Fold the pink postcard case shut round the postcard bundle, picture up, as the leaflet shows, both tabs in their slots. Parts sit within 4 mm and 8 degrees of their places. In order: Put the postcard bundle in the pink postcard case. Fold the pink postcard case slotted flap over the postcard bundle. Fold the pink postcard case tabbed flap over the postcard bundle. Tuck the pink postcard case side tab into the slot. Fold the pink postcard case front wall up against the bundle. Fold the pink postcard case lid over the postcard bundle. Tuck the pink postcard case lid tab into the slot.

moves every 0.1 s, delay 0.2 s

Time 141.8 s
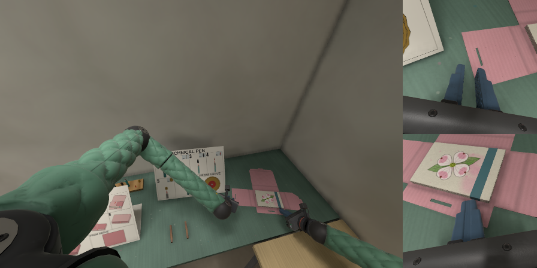C539 R612726351469563572592500540000e677618221 L544720366536573558587497451017e428611375

L505498497483491505509e515487507
L505496498483492505500e515488506
L505496498484492505508e513489505
L506497497484492505500
L506496497484492505509
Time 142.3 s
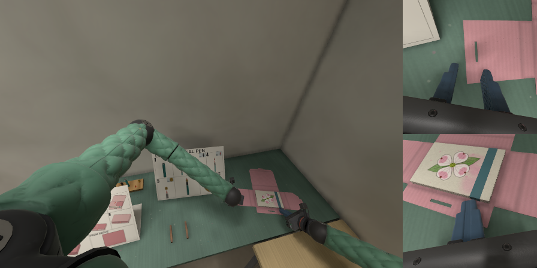C539 R612726351469563572592500540000e677617221 L547720365520590538594493466042e433605378

L506496496483491505500
L506496496483491505508
L506499496484492505500
L506502497485493504500
L503512498490495503500
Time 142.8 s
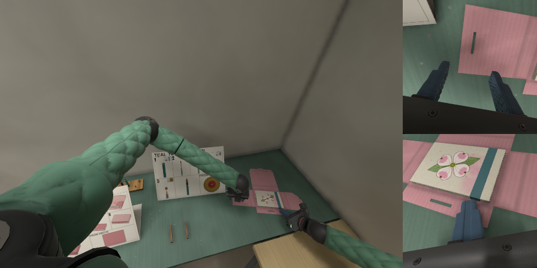C539 R612726351469563572592500540000e677618221 L550718363507599512599495484059e438602379

L500519499495497501500
L499515499
hold
hold
L499499499
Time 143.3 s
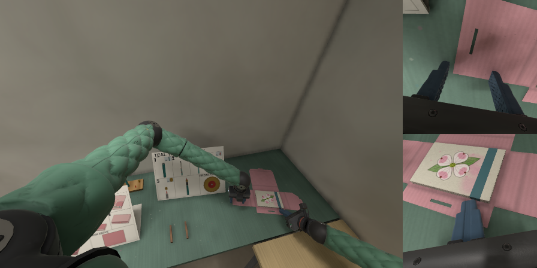C539 R612726350469563572592500540000e677618220 L552725362504600500600496491059e442606377

L499500499
L501504499
L502508499
L501508499
L501505500
L504502500
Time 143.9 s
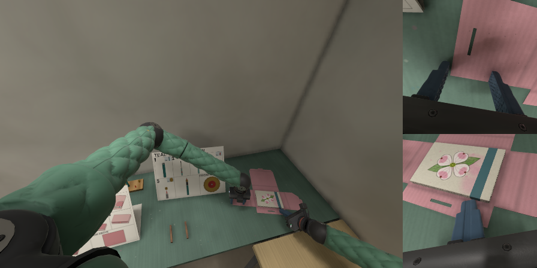C539 R612726350469563572592500540000e677618221 L553727362504600500599496491059e443608377

L507501500e513500500
L507501499e511500500
L505500499500501499500e507502499
L504494499500501502500
L505486498501500506500
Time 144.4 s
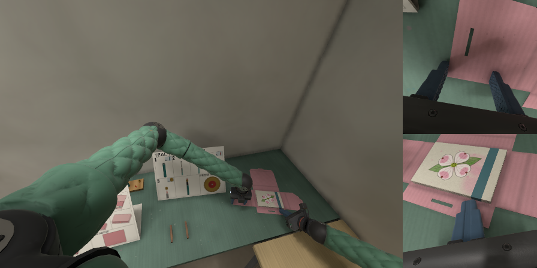C539 R612726351469563571592500540000e677618221 L555728363502600500600498491061e447607377

L507479498501500510500
L509477497501500512500
L511478497501500512500
L508480498501500511500
L499484500
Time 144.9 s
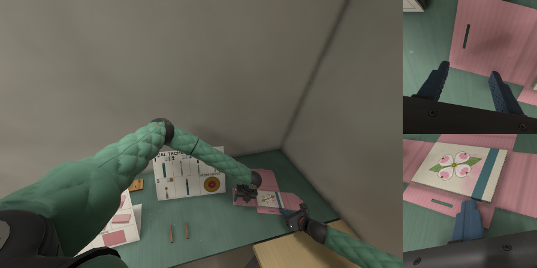C539 R612726350469563572592500540000e677618220 L557720362486599501599514491059e455603378

L489488501501501500484
L481493502505503495500
L479496501509506491466
L478498500512508490500e476491505
L480498499512509490485
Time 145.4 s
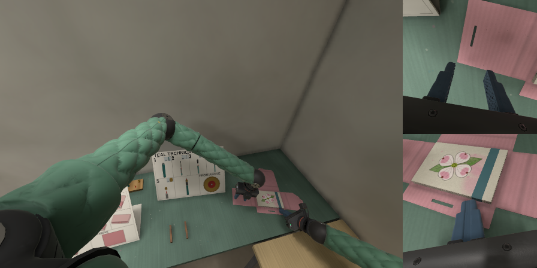C539 R611726350469563571592500540000e676618220 L553714362484598508598517488033e456598379

L481498499512509490500
L481499500512508490490
L484500501513508490500
L489503501513509491500
L494505503513509492500
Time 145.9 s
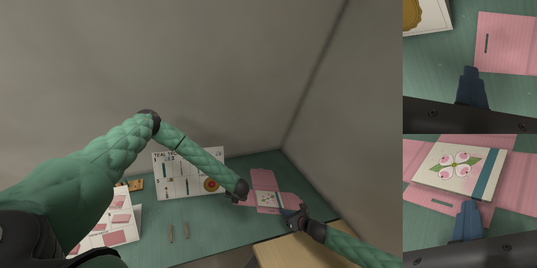C539 R612726350469563572592500540000e677617221 L543714363505595530597503475000e441594382

L497506503514509493500
L500506503515509493500
L500506503515509494500
L500506504514509494500
L501506504514509493500e489521491
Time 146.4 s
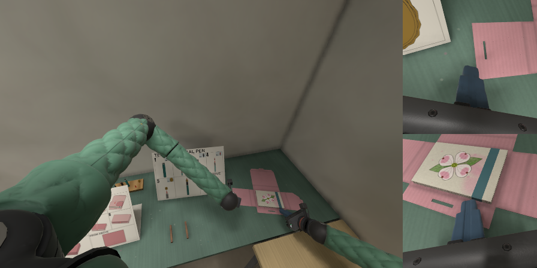C539 R612726351469563571592500540000e677617221 L542717364524583550591498460000e435599380

L501506503514509493500e482528487
L500506502514509494500e486525488
L499503501509506496500e494513494
hold
L500499500501500499500
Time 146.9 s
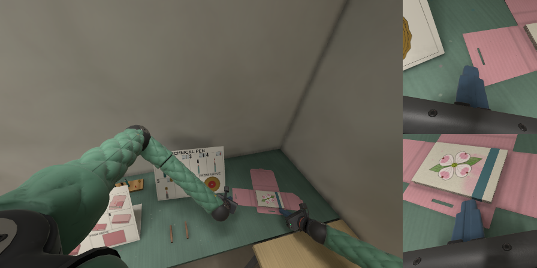C539 R612726351469563571592500540000e677618221 L543721366541566563584500445000e429610375

hold
hold
L501498500493497502510
L504498499487493504517
L506497499484491505500
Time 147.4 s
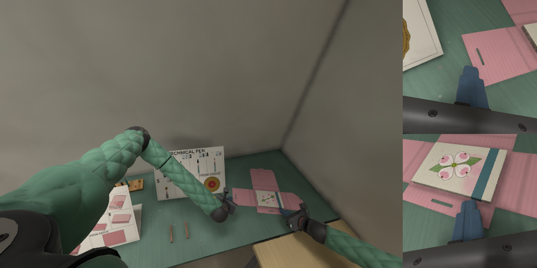C539 R612726351469563572592500540000e677617221 L543721366542565564583500445000e428611375

L506498497484492505525
L506497498483492505500
L506497498483491505509
L506497498483491505500
L506497496484492505508e515489505
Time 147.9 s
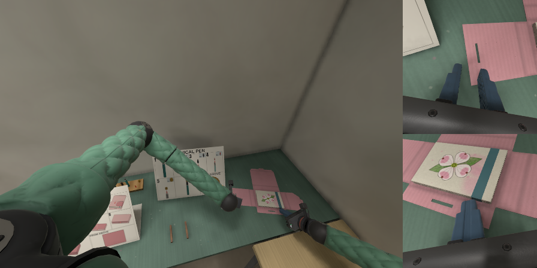C539 R612726351469563572592500540000e677618221 L546720366527584547591494459034e432606377

L505496497484492505500e515489505
L506496497484492505509e514491504
L506497497484491505500
L506496497483491505508
L506498497483492505500
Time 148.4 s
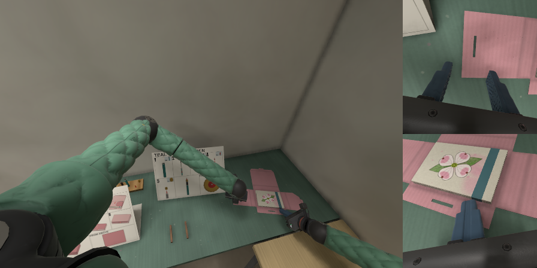C539 R612726351469563572592500540000e677618221 L550719364513596523597493476051e438601379

L506502497484492505500
L504512497490495503500
L501519498496498501500
L499515499
L499505500
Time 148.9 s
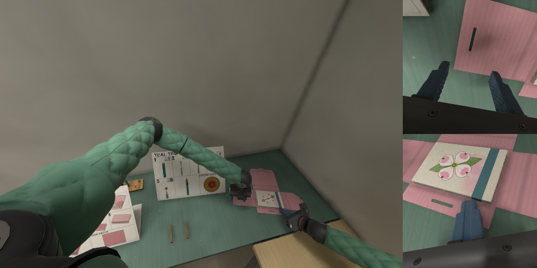C539 R612726350469563572592500540000e677617220 L553722363504600501599497489059e442602379

L499499500500500500500
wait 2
L500504500
L502509500
L501509499
L501506499
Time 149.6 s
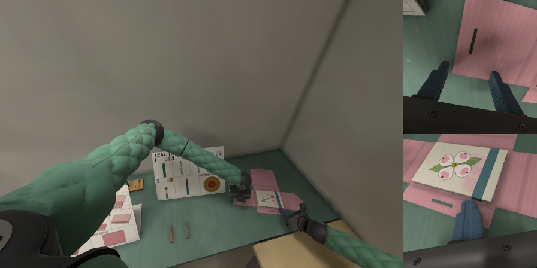C539 R612726350469563571592500540000e677617221 L553725363503600500599497490059e444605378

L503502499
L507501499e512502499
hold
L505501499
L503501498
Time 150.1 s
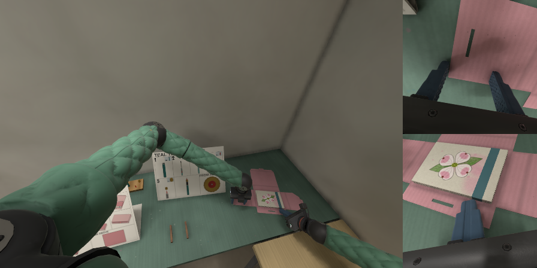C539 R612726351469563571592500540000e677618221 L555728363502600500599498490060e447607377

hold
L503499498
L504492498
L505484498
L504485498
hold
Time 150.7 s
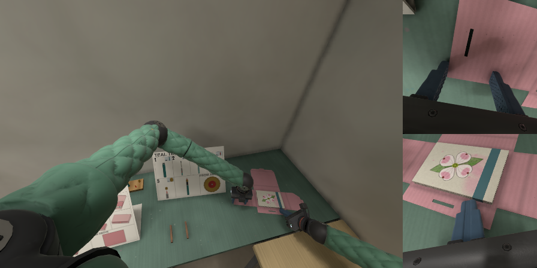C539 R612726350469563571592500540000e677617220 L555726363502600500599498490061e448606377

hold
L500499500
hold
hold
L498498500
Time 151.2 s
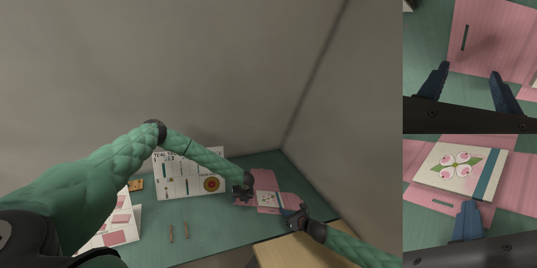C539 R612726351469563572592500540000e676617221 L556724363503600500599497490059e446605378

hold
hold
hold
L495506501
L491513501500501499500
L493513501
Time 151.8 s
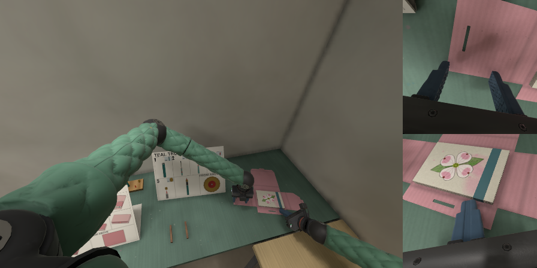C539 R612726350469563571592500540000e677617220 L556724363503600500599497490059e446604378

L498509500
L503504499
L505504498
L505504498
L505502498
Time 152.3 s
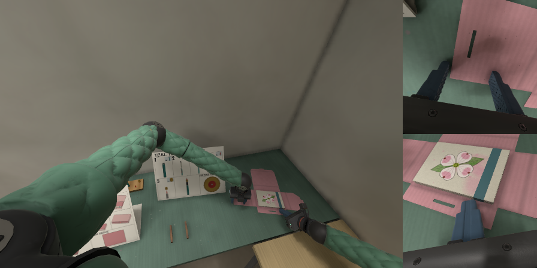C539 R612726351469563571592500540000e677618221 L555728364503600500599497489060e446607377

L504494499499500498500
L503485499e501493503
L503485499500500499500
hold
hold
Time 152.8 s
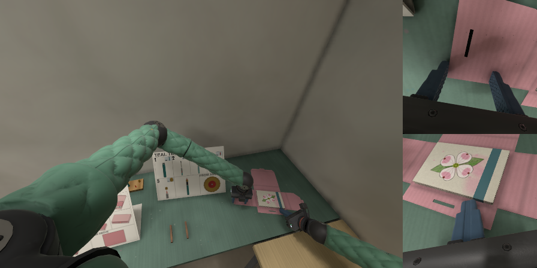C539 R612726350469563571592500540000e677617220 L555726363502600499599498489061e447605378

L502498498500500498500
hold
L502497499500500500500
L505492499501500506500
L507485499501500513500
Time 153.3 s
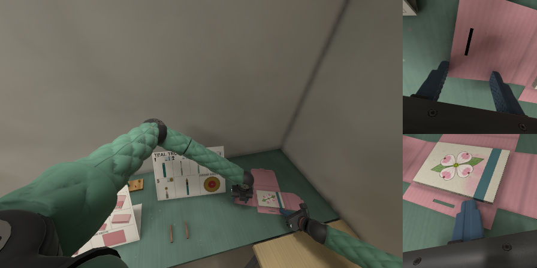C539 R612726350469563571592500540000e677617220 L556724363502600500599498489060e447604378

L509480498501500516500
L508479499502500514500
L501483500501500509500
L491489500501500503484
L482494502505503496500
